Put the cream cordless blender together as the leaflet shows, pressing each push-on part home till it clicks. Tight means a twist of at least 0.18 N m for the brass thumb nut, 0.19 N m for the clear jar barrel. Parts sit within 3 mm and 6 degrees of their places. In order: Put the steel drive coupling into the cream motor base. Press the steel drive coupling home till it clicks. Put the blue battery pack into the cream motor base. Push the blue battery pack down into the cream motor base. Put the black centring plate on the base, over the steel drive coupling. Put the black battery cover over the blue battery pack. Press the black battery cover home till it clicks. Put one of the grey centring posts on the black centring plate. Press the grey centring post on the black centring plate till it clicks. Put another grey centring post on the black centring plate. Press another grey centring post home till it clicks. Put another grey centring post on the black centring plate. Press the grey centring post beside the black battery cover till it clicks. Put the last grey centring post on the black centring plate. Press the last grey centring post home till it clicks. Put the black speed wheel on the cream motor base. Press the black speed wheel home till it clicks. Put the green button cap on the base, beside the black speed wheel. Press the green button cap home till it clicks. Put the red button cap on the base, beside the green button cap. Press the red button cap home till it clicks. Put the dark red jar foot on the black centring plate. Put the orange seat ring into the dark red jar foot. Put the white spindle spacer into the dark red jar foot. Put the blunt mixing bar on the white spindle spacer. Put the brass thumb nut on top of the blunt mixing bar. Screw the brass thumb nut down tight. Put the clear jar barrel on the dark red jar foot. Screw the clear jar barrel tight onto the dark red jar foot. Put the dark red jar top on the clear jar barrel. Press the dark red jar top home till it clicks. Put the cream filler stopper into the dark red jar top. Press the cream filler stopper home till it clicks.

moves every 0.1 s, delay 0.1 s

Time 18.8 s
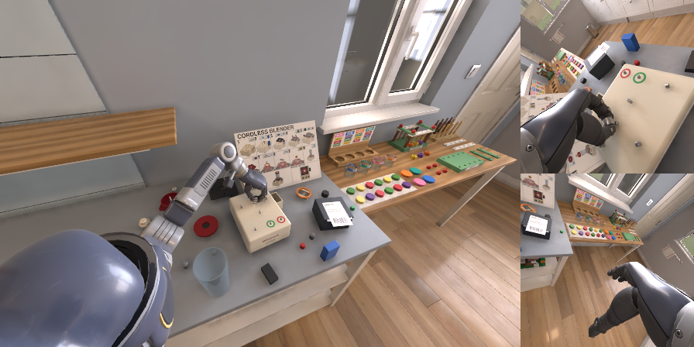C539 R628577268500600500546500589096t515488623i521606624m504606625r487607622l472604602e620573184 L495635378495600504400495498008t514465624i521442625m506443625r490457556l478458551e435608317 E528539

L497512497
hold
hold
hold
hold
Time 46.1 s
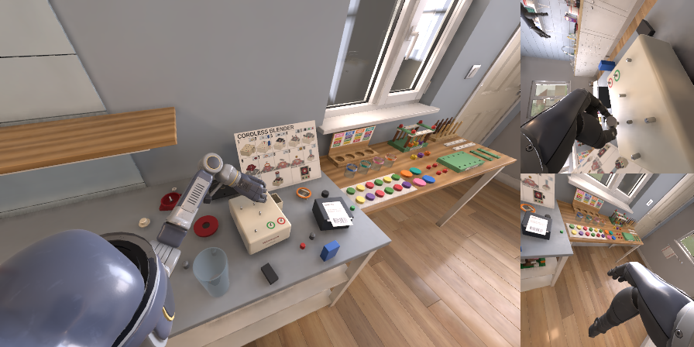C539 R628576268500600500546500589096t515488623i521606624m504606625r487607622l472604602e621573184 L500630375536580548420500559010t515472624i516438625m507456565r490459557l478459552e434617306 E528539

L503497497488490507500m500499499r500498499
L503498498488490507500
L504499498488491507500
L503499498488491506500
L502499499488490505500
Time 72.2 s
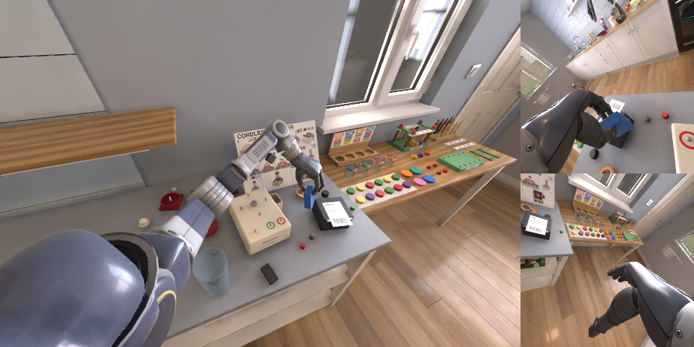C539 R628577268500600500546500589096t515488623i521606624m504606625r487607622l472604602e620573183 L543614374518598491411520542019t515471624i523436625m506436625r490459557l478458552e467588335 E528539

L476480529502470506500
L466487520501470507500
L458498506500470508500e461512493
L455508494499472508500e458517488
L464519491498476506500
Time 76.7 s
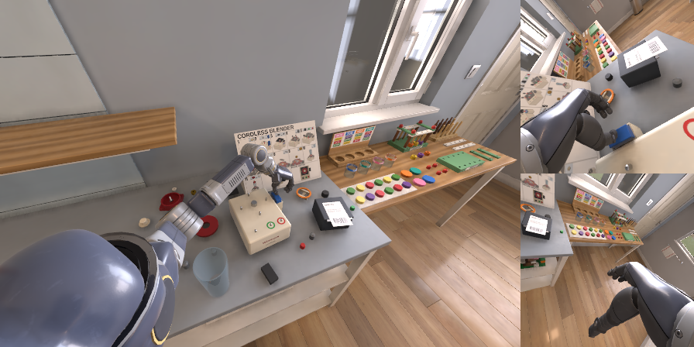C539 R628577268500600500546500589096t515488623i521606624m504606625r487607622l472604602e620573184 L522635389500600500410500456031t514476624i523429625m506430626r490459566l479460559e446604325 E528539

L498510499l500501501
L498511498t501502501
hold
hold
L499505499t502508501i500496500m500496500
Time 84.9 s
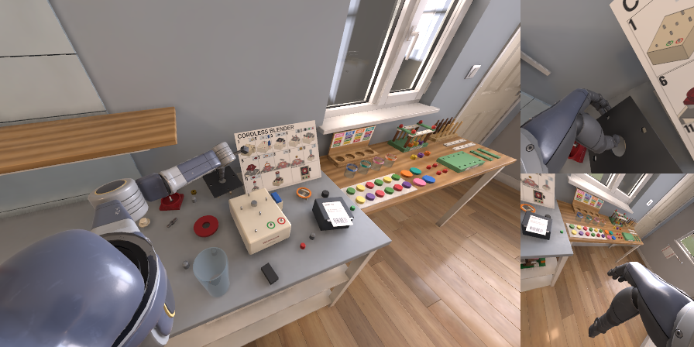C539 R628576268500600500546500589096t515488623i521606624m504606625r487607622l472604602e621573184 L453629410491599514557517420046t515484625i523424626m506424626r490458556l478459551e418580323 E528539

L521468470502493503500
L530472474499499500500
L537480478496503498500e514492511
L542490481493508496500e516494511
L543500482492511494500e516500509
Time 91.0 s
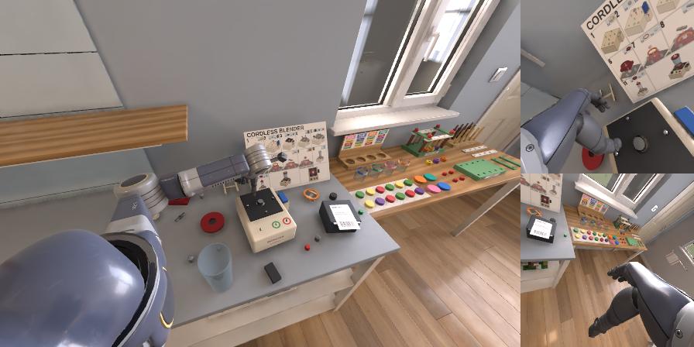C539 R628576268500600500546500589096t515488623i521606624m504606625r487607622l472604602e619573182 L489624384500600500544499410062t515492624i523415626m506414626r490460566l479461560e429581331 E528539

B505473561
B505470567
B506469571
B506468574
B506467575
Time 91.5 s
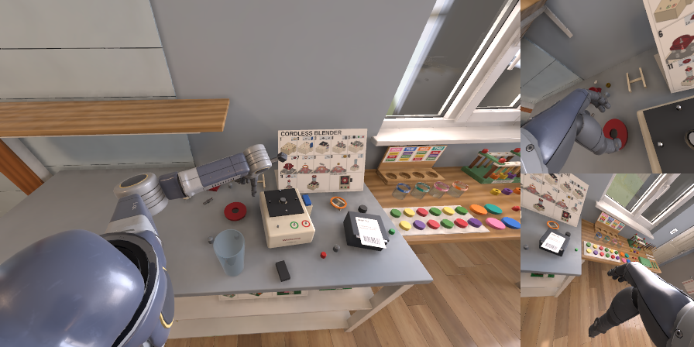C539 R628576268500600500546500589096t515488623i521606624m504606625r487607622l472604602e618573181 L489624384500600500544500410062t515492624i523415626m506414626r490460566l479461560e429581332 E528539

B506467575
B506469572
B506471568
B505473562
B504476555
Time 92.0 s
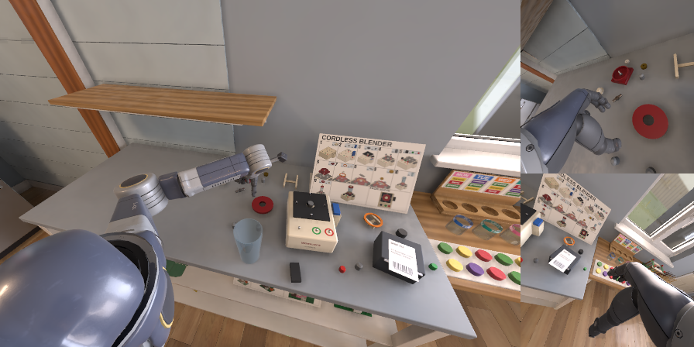C539 R628577268500600500546500589096t515488623i521606624m504606625r487607622l472604602e618573181 L489624384500600500544500410062t515492624i523415626m506414626r490460566l479461560e429581332 E528539

B503480546
B502484536
B502489525
B501494513
hold
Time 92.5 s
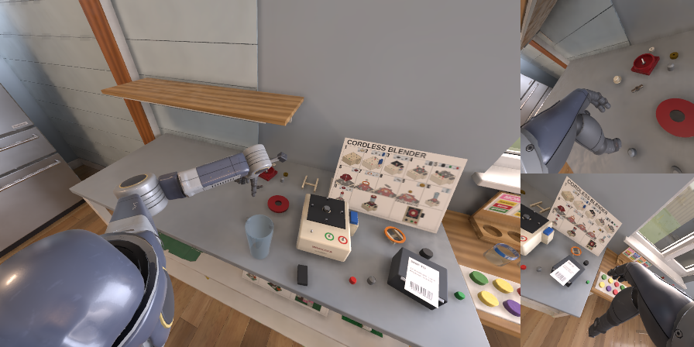C539 R628577268500600500546500589096t515488623i521606624m504606625r487607622l472604602e620573183 L489624384500600500544500410062t515492624i523415626m506414626r490460566l479461560e428581330 E528539

hold
hold
hold
hold
L508494489500503500500t500504500i500496500m500497500
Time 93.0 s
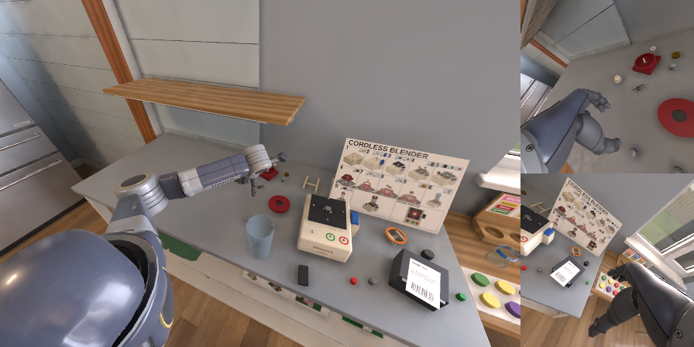C539 R628576268500600500546500589096t515488623i521606624m504606625r487607622l472604602e621573183 L489624384500600500544500410062t515492624i523415626m506414626r490460566l479461560e428581329 E528539

L516489478500508500500t500505500i500495500m500496500
L523485471499517500500
L526483467498525499500e497491501
L525485468497528499500
L522488471497529500500
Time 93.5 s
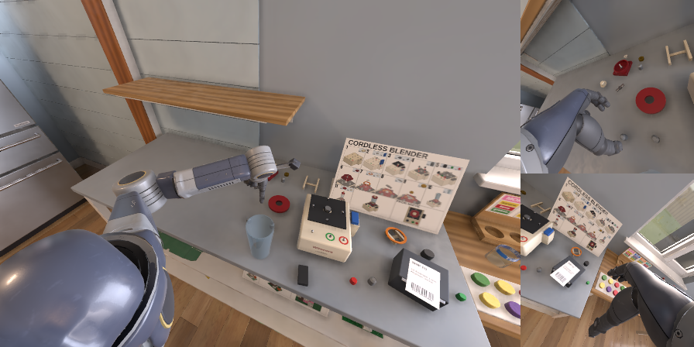C539 R628576268500600500546500589096t515488623i521606624m504606625r487607622l472604602e620573184 L500617370500600498515498401071t515496624i523410626m506410626r490460566l479461560e428579330 E528539

L521489472497529500500
L520490472497529500500e498494500
L522491470497529500500
L525492467498528500500
L529495461499525500500
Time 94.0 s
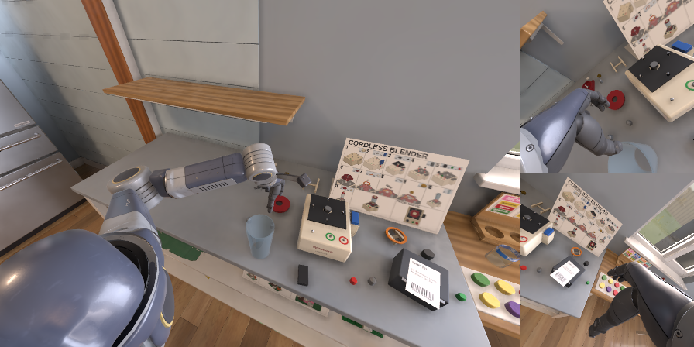C539 R628576268500600500546500589096t515488623i521606624m504606625r487607622l472604602e621573184 L513612354497600493460492409071t515496624i523410626m506410626r490460566l479461560e427576330 E528539

L531500455499519500500e523499510
L531508453500508500500e533501512
L528517454501496499500e540506512
L523529458502485498500
L518538464503478498500
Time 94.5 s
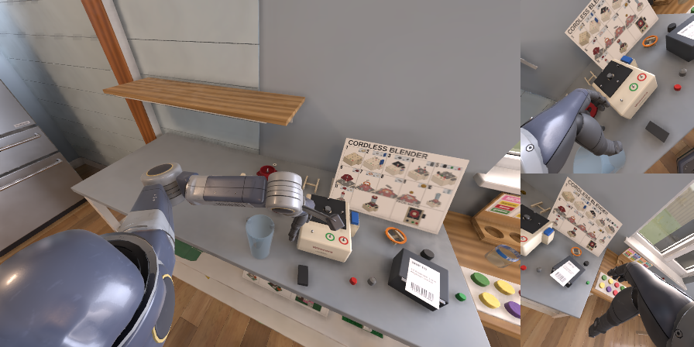C539 R628577268500600500546500589096t515488623i521606624m504606625r487607622l472604602e620573184 L530617330496600494446493416071t515496624i523410626m506410626r490460566l479461560e442577336 E528539

L513545470503475498500
L508549476503476498500e541531489
L504546484503483499500e526525489
L501538492502491499500e512518491
L499528497501496499500
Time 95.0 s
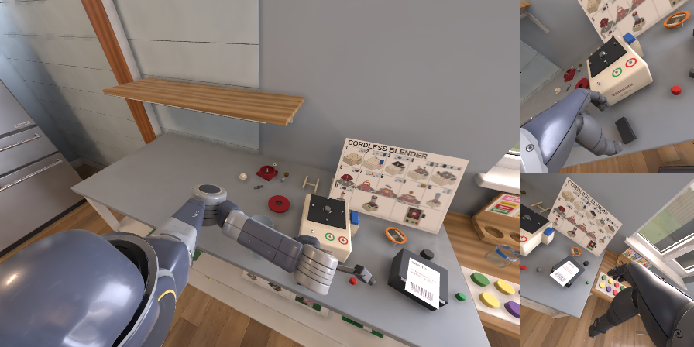C539 R628577268500600500546500589096t515488623i521606624m504606625r487607622l472604602e620573184 L536642317500600500481499402071t515496624i523410626m506410626r490460566l479461560e465592333 E528539

L498519499
L499509500
L499502500
hold
hold
hold
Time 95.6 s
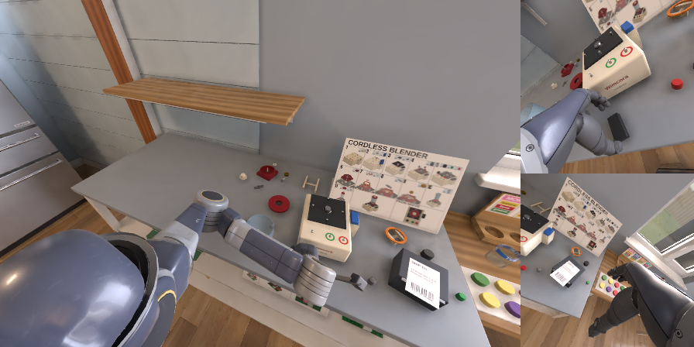C539 R628576268500600500546500589096t515488623i521606624m504606625r487607622l472604602e620573184 L536649317500600500483500401071t515496624i523410626m506410626r490460566l479461560e465596331 E528539

hold
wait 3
L497505500500501500500t500498500i500499500m500501499
L496511500t500492500i500502500m500504499r500499499l500499499
L497514500500501500500t500498500i500499500m500501500r500499500
L498515499t500492500i500503500m500504500r500500499
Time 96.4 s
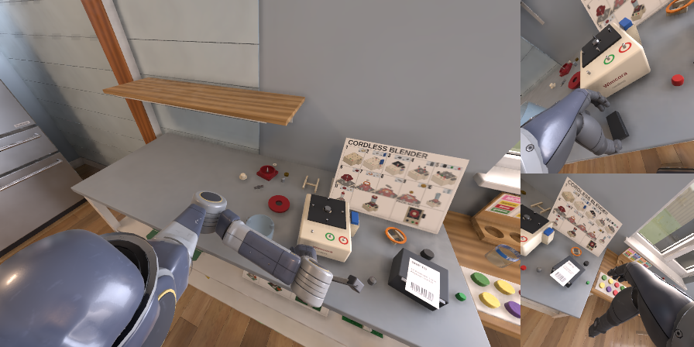C539 R628576268500600500546500589096t515488623i521606624m504606625r487607622l472604602e620573184 L536652317500600500482500402066t515492625i523410626m506413625r490460566l478461559e464597331 E528539

L498512499t500503500i500501500m500499500r500500501l500500501
L499508500
L499504500
hold
Ll501500500
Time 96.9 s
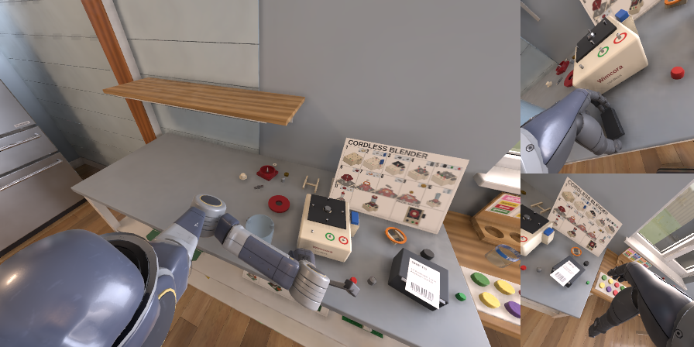C539 R628576268500600500546500589096t515488623i521606624m504606625r487607622l472604602e620573184 L536657317500600500482500402067t515494625i523411626m506412625r490460567l479461560e463599330 E528539

hold
Lt500496500i500502500m500504500
L499500500i500503500m500505500
Lt500496500m500505500
Lt500496500i500503500m500505500
Lt500496500i500503500m500505500
Lt500496500i500503500m500505500
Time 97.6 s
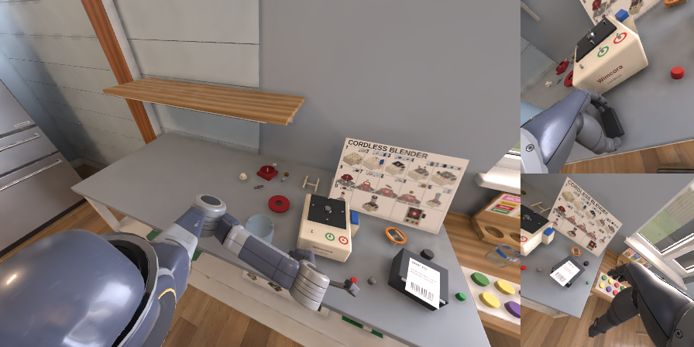C539 R628576268500600500546500589096t515488623i521606624m504606625r487607622l472604602e620573184 L536657317500600500482500402058t515490625i523415626m506418625r490460567l479461560e463599330 E528539

Lt500501500i500504500m500499500
Lm500499500
Li500504500
Li500505500
Lt500496500i500501500m500502500r500500499
Lt500488499i500503499m500505499r500500497l500500498
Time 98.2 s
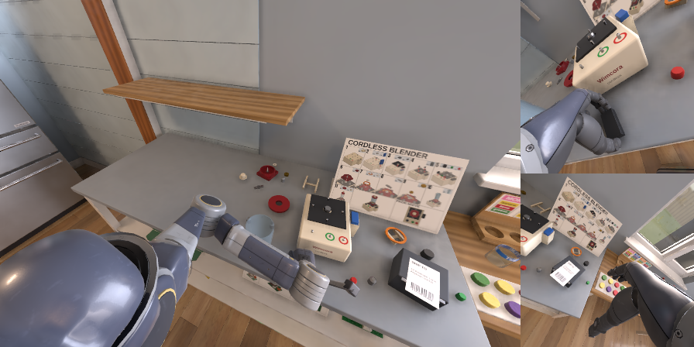C539 R628576268500600500546500589096t515488623i521606624m504606625r487607622l472604602e620573184 L536657317500600500482500402057t515491625i523421626m506418625r490460567l479461560e463599330 E528539

Lt501481498i500506499m500508498
Lt501482498i499508499m500508498r500500497l501500497
Lt501482498i499510499m500510498r500500497
Lr500500497l501500498
Lr500500497l500500498
Lr500500497l500500498
hold
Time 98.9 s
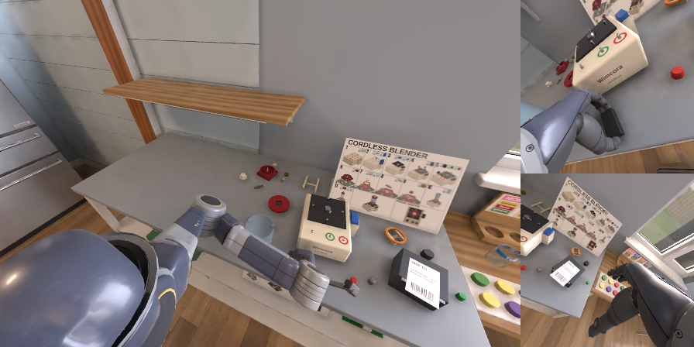C539 R628576268500600500546500589096t515488623i521606624m504606625r487607622l472604602e620573184 L536657317500600500482500402053t515488624i523420625m507420625r490460561l479460555e463599330 E528539

Lr500499497l500499498
L499498499
L499488500e502493504
L501476501500501500500r499499498l500499498e504488506
L507466505501504500500e506484508
L514459508502508500500e508479510
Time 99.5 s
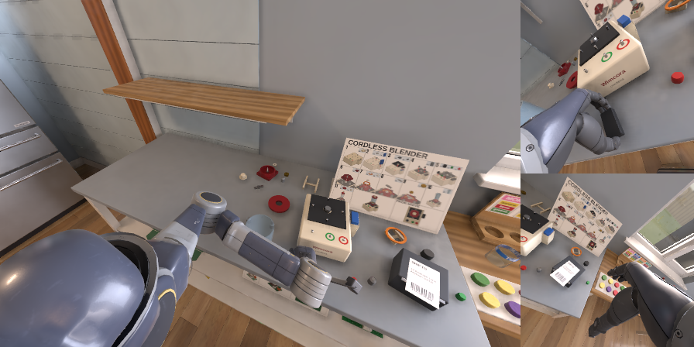C539 R628576268500600500546500589096t515488623i521606624m504606625r487607622l472604602e620573184 L536652318500600500481500402053t515488624i523420625m507420625r490459557l479459552e464596331 E528539

L519458511502510500500r500498499e509476510
L522460514502511499500e508475509
L524463518502511499500e507476508
L526466521502509499500e508479506
L527474527501505499500e509482504
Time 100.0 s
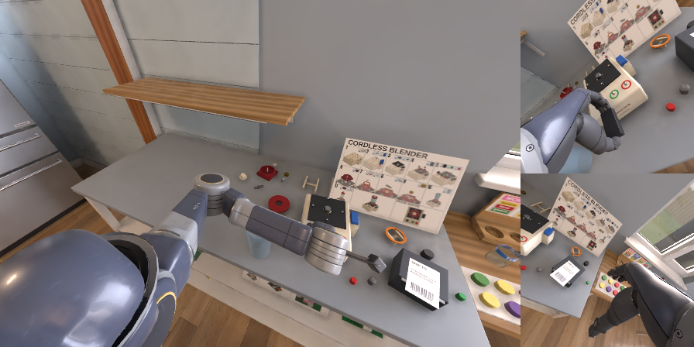C539 R628576268500600500546500589096t515488623i521606624m504606625r487607622l472604602e620573184 L547630325501600504463504407053t515488624i523420625m507420625r490457556l478459551e468584336 E528539

L529483531e514486501
L530493534499497500500e518491499
L531501535498494500500e523496496
L533504534498493500500e529498493
L536505531498493500500e534496490
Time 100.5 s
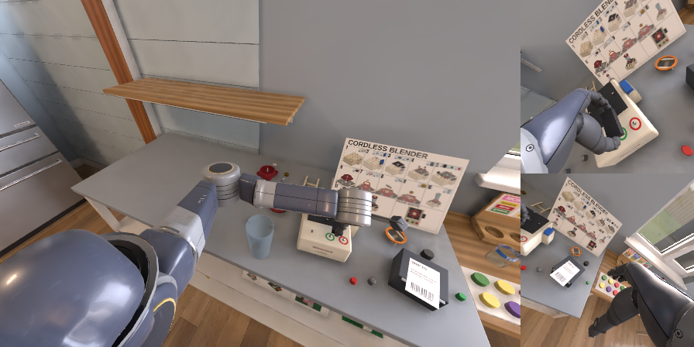C539 R628577268500600500546500589096t515488623i521606624m504606625r487607622l472604602e620573184 L564622343500600502463502407053t515488624i523420625m507420625r490457556l478459551e478577337 E528539

L538505528499495500500
L537505526500497500500
L532507521t502481498
L525509515
L514512509
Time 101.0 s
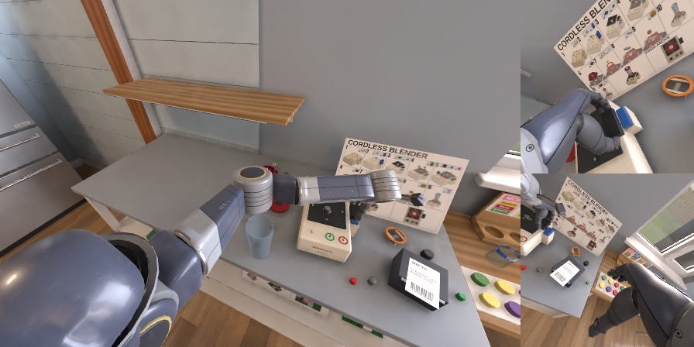C539 R628577268500600500546500589096t515488623i521606624m504606625r487607622l472604602e620573184 L585625358499600499470499404053t515488624i523420625m507420625r490457556l478459551e497575329 E528539

L504513503
L499508501
hold
L498500499
hold
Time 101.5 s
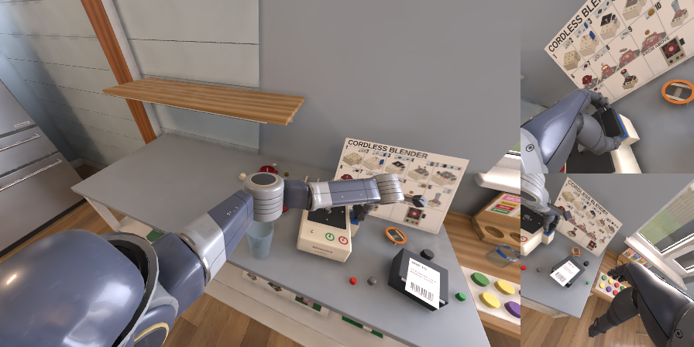C539 R628576268500600500546500589096t515488623i521606624m504606625r487607622l472604602e620573184 L589630361500600500471500404053t516488625i523420625m507420625r490457556l478459551e502576326 E528539

L498500499
L497503499500500501500
L496506499500500502500
L497507499
L498507499
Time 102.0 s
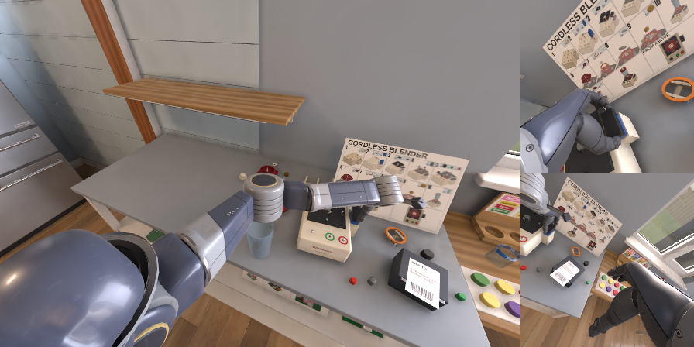C539 R628577268500600500546500589096t515488623i521606624m504606625r487607622l472604602e620573184 L588632361498600500471499404053t516488625i523420625m507420625r490457556l478459551e502577326 E528539

L499505499
L499503499
L499502499
L499502499
L499503499
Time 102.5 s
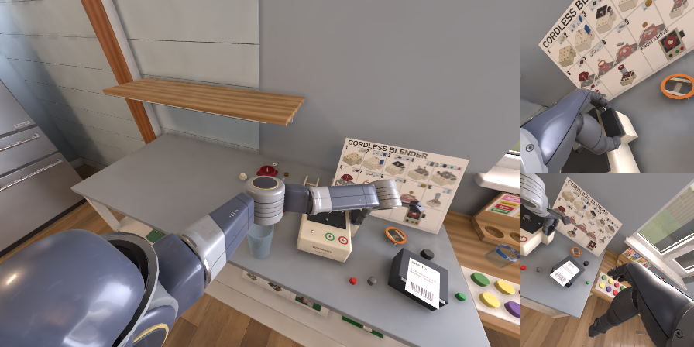C539 R628577268500600500546500589096t515488623i521606624m504606625r487607622l472604602e620573184 L588635360498600500470499404053t516488625i523420625m507420625r490457556l478459551e502578325 E528539

L498504500
L498504499
L498503499500500500500e502498500
hold
hold
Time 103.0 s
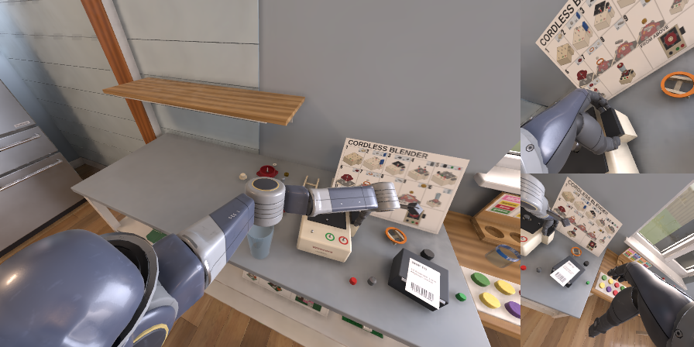C539 R628576268500600500546500589096t515488623i521606624m504606625r487607622l472604602e620573183 L588637360497600500470499404053t515488625i523420625m507420625r490457556l478459551e502578325 E528539

hold
L499499499t501491499i500505499m500505499
L499500499t499500500i500501500m500501500
L499499499t500502500i500498500m500499500
L499497499t500502500i500497500m500497500
L498494499t501503500i500496500m500496500
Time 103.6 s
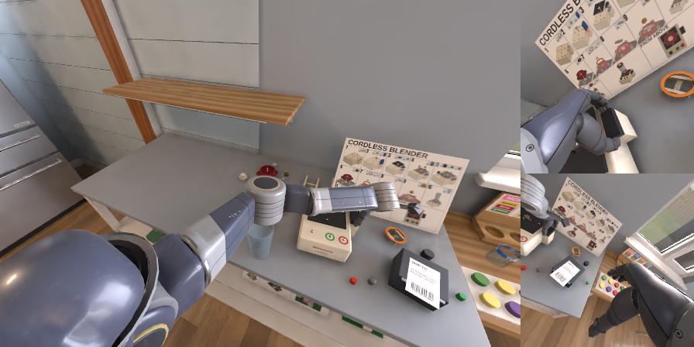C539 R628576268500600500546500589096t515488623i521606624m504606625r487607622l472604602e620573183 L588637360497600500470499404056t514490624i524419625m507419625r490457556l478459551e502578325 E528539

L498491500t501504500i500495500m500495500r500501502l500501502
L498491503t500503500r500504503l500501504
L499492505i500498500r500501505l500501503
L500495509500500499500r500501503l501501505
L502497512r500499505
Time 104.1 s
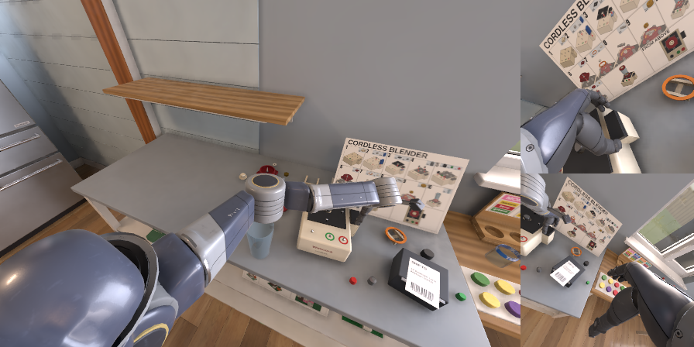C539 R628576268500600500546500589096t515488623i521606624m504606625r487607622l472604602e620573184 L588633361497600500470499404065t515494624i524413625m507413625r490460559l478460554e502576325 E528539

L502499513500500499500l501501504
L502499512l500500502
L502499512501500498500r500500502
L501500512l500500501
L499504508
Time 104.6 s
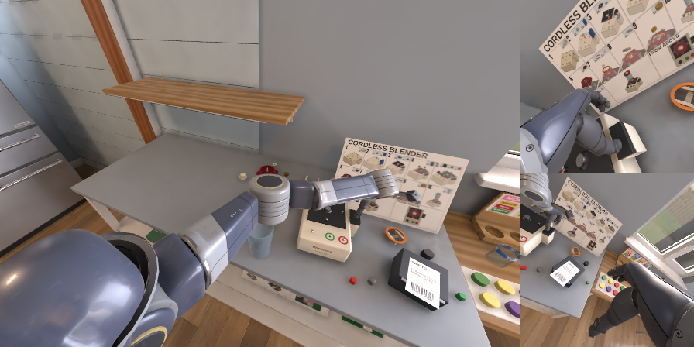C539 R628576268500600500546500589096t515488623i521606624m504606625r487607622l472604602e620573184 L590632369500600500470500404066t515494624i524413625m507413625r490459564l478461559e505576324 E528539

L498507502r500501501
L498509499
L497513499t500499500
L496517500t500498500
L496520500
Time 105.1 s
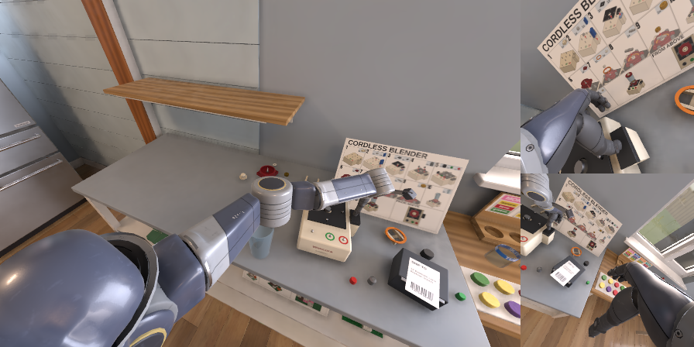C539 R628576268500600500546500589096t515488623i521606624m504606625r487607622l472604602e621573184 L591634372501600500470500405066t515494624i524413625m507413625r490460566l478461560e507577323 E528539

L496520500
Lt500498501
hold
hold
L497510499t500493501i500504500m500504500
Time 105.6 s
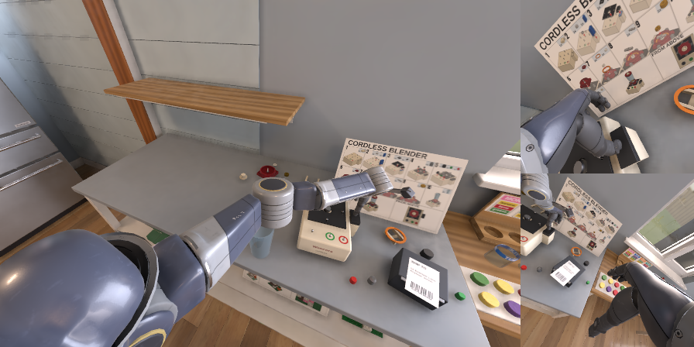C539 R628576269500600500546500589096t515488623i521606624m504606625r487607622l472604602e621573185 L591634372501600498470498405066t515494624i524413625m507413625r490460566l478461560e508577323 E528539

L497500499503500501500t500486501i500512500m500512500
L494489499503503500500m500512500e487495511
L487479500503507499500t500489500i500510500m500511500
L472478498502515499500t500497500m500505500
L460482496502521499500t500497500i500503500
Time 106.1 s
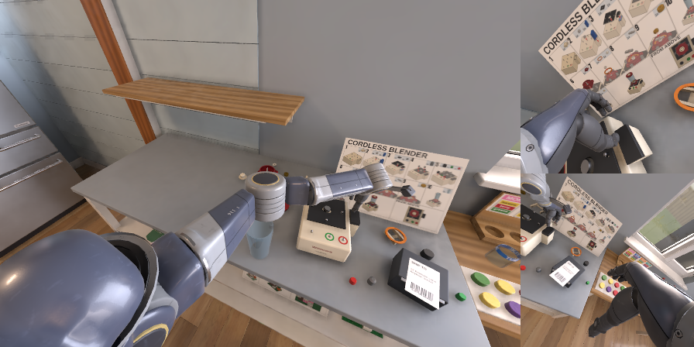C539 R628577268500600500546500589096t515488623i521606624m504606625r487607622l472604602e620573183 L588630371500600499465499406041t515481625i524425625m507426625r490460566l478461560e500575326 E528539

L455486496501524499500t500499500i500502500m500501500
L455489496500527500500t500492498i500505499m500504499r500500499l501500498e439506516
L457492496500529500500t500499500i500500499m499500500r500500501l501500500e443504510
L458493497500529500500i500499500m500499500r500500501
L459494498499529500500r500500501l500500501
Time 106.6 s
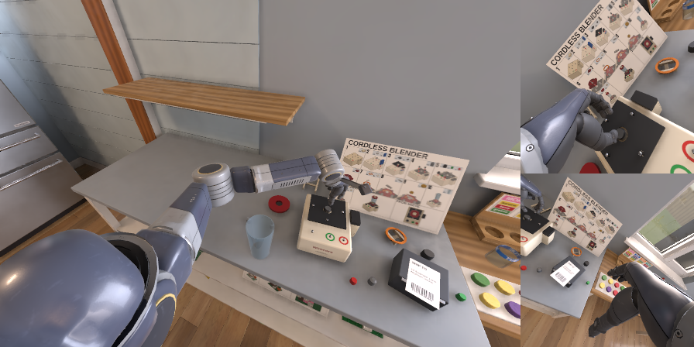C539 R628576268500600500546500589096t515488623i521606624m504606625r487607622l472604602e620573183 L566623369501600501426501432030t515476624i524431625m506430625r490460565l479461559e468578338 E528539

L460495498499529500500
L461497499500529500500
L461500499500529500500
L462506498499529500500
L463511498499529500500e484508494
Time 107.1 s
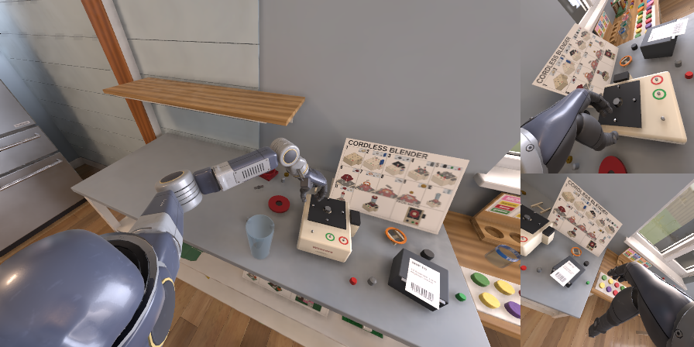C539 R628577268500600500546500589096t515488623i521606624m504606625r487607622l472604602e620573183 L544622367501600501402501481035t515479625i524428625m507428625r490460566l479461560e447584335 E528539

L464516497500528500500
L464521496500528501500
L465525496500529501500
L466529495500529501500
L469530495500526500500
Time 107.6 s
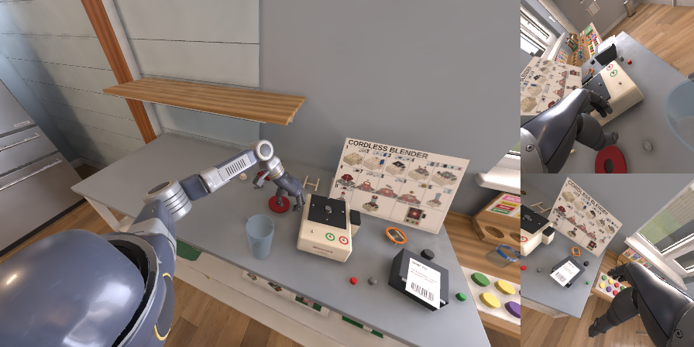C539 R628576268500600500546500589096t515488623i521606624m504606625r487607622l472604602e621573184 L524631365501600500406501535035t515479625i524428625m507428625r490460566l479461560e440589331 E528539

L474530495500521500500e501505498
L482526496501516501500
L491520498501511501500
L497512499500506500500
hold
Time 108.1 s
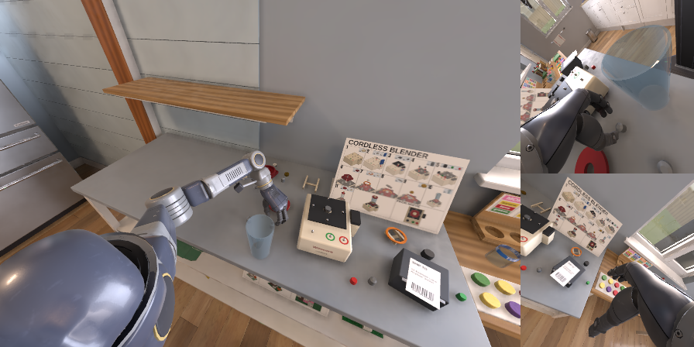C539 R628576268500600500546500589096t515488623i521606624m504606625r487607622l472604602e621573183 L512646363500600500425500567035t515479625i524428625m507428625r490460566l479461560e441593330 E528539

hold
hold
L499501500t500498500m500501500
L498506501t500496499i500501500
L497511501t500491498i500504499m500503499r500500498l500500499
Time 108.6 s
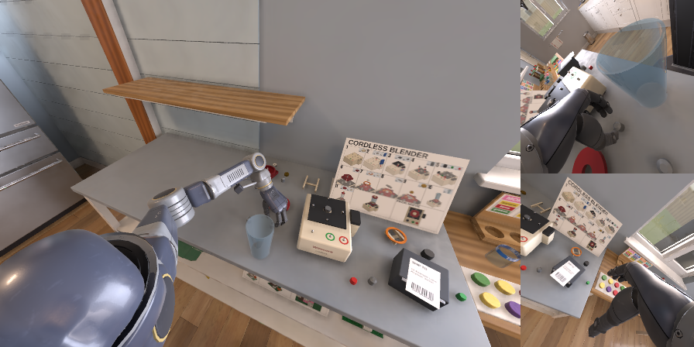C539 R628576268500600500546500589096t515488623i521606624m504606625r487607622l472604602e621573184 L512648363501600500427500568034t515478625i524428625m507428625r490460566l479461560e442593330 E528539

L498514501500500501500t500498500i500501500m500501500r500500499l500500499
L499515500t500494499i500503500m500503499r500500499l500500499
L499512500t501489497i499505499m500505498r500500497l500500497
L499508499t500500501i500501500m500501500r500500501l500500501
L499504499t500506501
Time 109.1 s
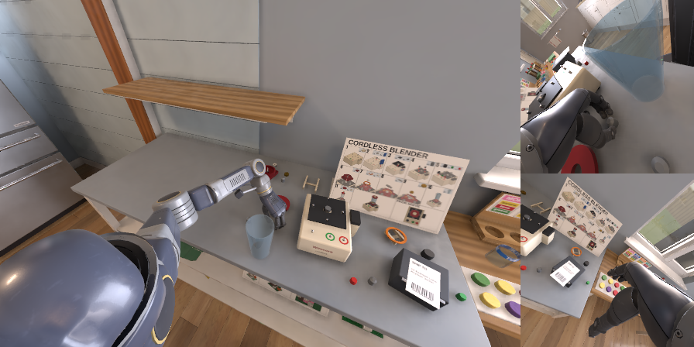C539 R628576268500600500546500589096t515488623i521606624m504606625r487607622l472604602e620573183 L512655364499600500427500568018t516466622i523434624m506433623r490460564l478461557e444595329 E528539

Lm500498502
hold
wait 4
L500499499
hold
hold
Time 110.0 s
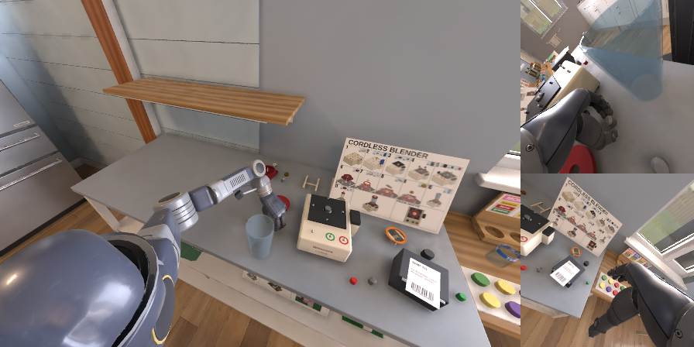C539 R628576268500600500546500589096t515488623i521606624m504606625r487607622l472604602e621573183 L512656364500600500427500568028t515475624i524432625m507431625r490460566l478461560e444596329 E528539

hold
L499500499t500496501i500504501m500505500
hold
Lt500496500i500505500m500505500
Lt500494500i500507500m500506500
Lt500494500i500507500m500505500
Li500506500m500506500
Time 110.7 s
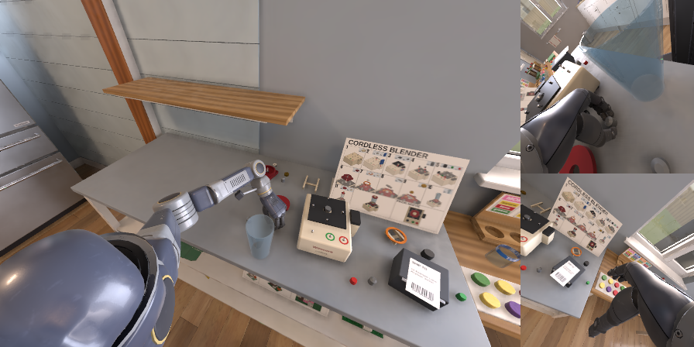C539 R628576268500600500546500589096t515488623i521606624m504606625r487607622l472604602e621573183 L512656364500600500427500568017t515470625i524437626m507437626r490460566l478461560e444596329 E528539

Lt500496499i499503499m500502499
Lt501489496i499506497m499505497r500500498l501500498
L499501500t502481493i498508496m499507496r500500497
Lt502480493i498509497m499508496l501500497
Li498510496m500509496r500500497l501500497
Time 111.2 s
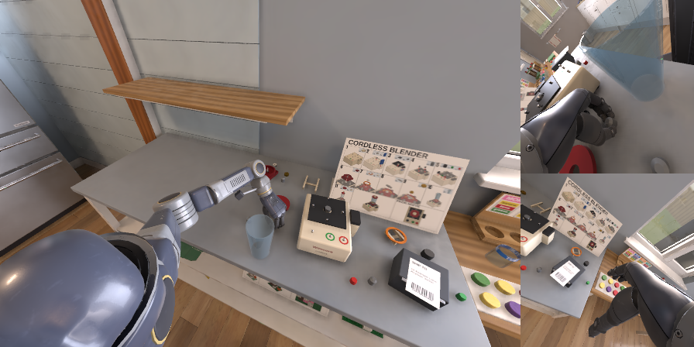C539 R628576268500600500546500589096t515488623i521606624m504606625r487607622l472604602e621573184 L512656364500600500427500568012t515468624i524441625m506440625r490460564l479461558e444596329 E528539

Lr500500497
Lr500500497l500500498
Li498510497r500500497l500500498
L500497499
L503485500500498500500r500499497l500499498e499492503
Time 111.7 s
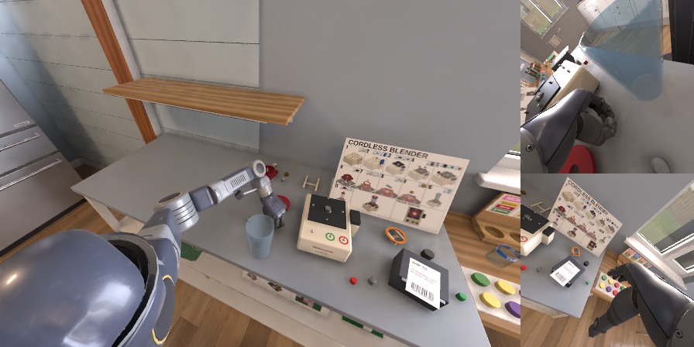C539 R628576268500600500546500589096t515488623i521606624m504606625r487607622l472604602e621573184 L512656364500600500427500568012t516467624i524441625m506440625r490460560l479461555e445596329 E528539

L508472503500496499500e499487506
L521464508499489498500
L536460512498481497500r499499499l500499498
L543460514499476498500
L546462514499474498500
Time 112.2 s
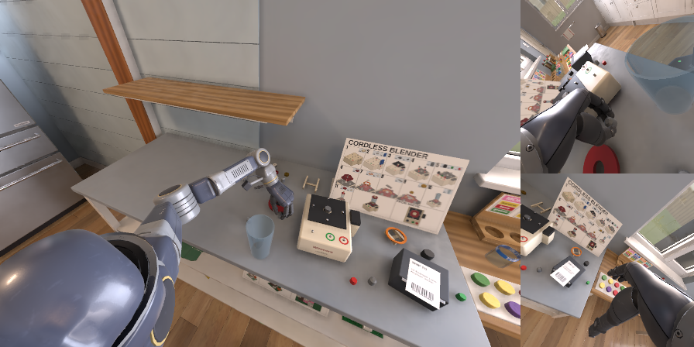C539 R628576268500600500546500589096t515488623i521606624m504606625r487607622l472604602e621573183 L522641368502600499416503554012t515467624i523441626m506440625r490459557l479460552e447591332 E528539

L548465513500474499500r500499499l500499499e520481510
L550468512501474501500e526476511
L553475513501476503500e538476509
L555484513501480503500e549478505
L549494512501487502500e551484499
